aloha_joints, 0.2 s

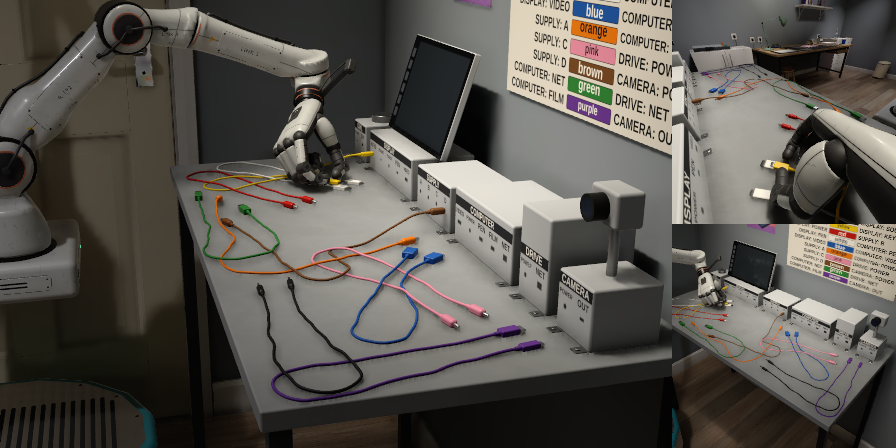R joints -10 39 72 -80 113 134, 701 -95 810, 36 -44 -82, -78 -62 -1, 6, tips 25 47 155, 25 86 157, 9 62 102, -14 57 93, -31 57 82. Torso joints 290. Base. Camera 262 -1905 1327, 23 92 -31, 97 -24 -1
[-0.175, 0.686, 1.255, -1.398, 1.975, 2.336, 0.04, 0.025, 0.047, 0.155, 0.025, 0.086, 0.157, 0.009, 0.062, 0.102, -0.014, 0.057, 0.093, -0.031, 0.057, 0.082, 0.290, 0.000, 0.000, 0.000]

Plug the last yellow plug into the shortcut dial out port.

[-0.175, 0.686, 1.255, -1.398, 1.975, 2.336, 0.04, 0.025, 0.047, 0.155, 0.025, 0.086, 0.157, 0.009, 0.062, 0.104, -0.014, 0.057, 0.094, -0.031, 0.057, 0.083, 0.290, 0.000, 0.000, 0.000]
